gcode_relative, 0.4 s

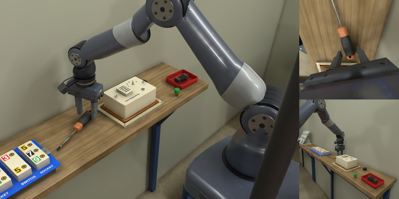R 560 239 35, 1 1 -100, 90 44 1, 47. Base. Camera -242 671 720, 61 -55 -57, -64 -76 4

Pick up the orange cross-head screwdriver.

G91 G1 X0.8 Y-0.2 Z-15.6
